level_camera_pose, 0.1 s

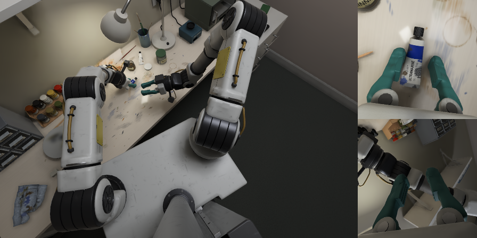R -148 634 385, -97 18 -15, 11 -22 -97, 25. L -263 788 517, 29 89 35, 70 5 -71, 33. Camera 806, 0 93 36, 100 0 0
R463659346403518485511478403025 L434697379529589535570505429033

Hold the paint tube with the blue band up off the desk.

L434698380526589537575505434033
